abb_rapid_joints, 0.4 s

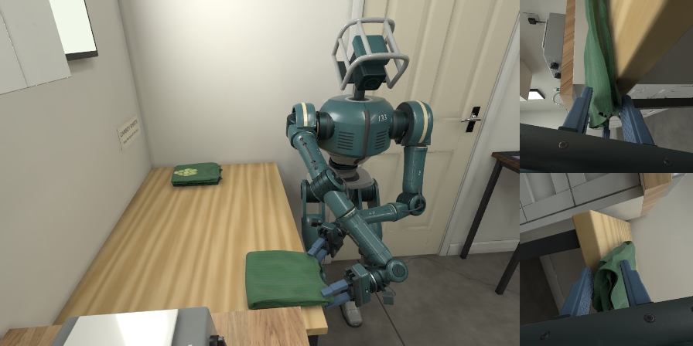R joints 71 -8 -130 38 -132 106 -133, 571 -206 806, 26 -94 -21, 1 -21 98, 36. L joints 23 0 -73 86 -44 -31 149, 418 -217 809, 71 -68 -17, -2 23 -97, 36. Torso joints 360. Base. Camera 1111 -388 1458, -90 1 -44, 1 100 -2
T_ROB_R: MoveAbsJ [71.3,-7.9,-130.2,37.8,-131.8,105.9,-132.7], vmax, fine, tool0;
T_ROB_R: g_MoveTo 36.1;
T_ROB_L: MoveAbsJ [22.6,0.1,-73.1,85.8,-44.2,-31.3,149.1], vmax, fine, tool0;
T_ROB_L: g_MoveTo 36.1;
Set_torso [360.3];
Set_base [0.0,0.0,0.0];

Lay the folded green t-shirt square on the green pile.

T_ROB_R: g_MoveTo 30.2;
T_ROB_L: g_MoveTo 30.1;
Set_base [-0.1,0.0,0.0];
